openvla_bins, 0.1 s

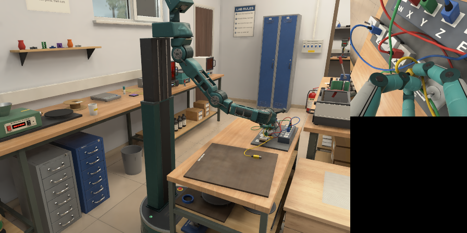R 582 57 1503, 41 50 76, -34 86 -38, 12, tips 0 11 134, 14 8 151, -14 8 151. Base. Camera 593, -2 -95 -30

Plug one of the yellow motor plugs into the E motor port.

128 129 129 128 128 128 0 128 128 128 128 128 128 128 128 128 128 128 128
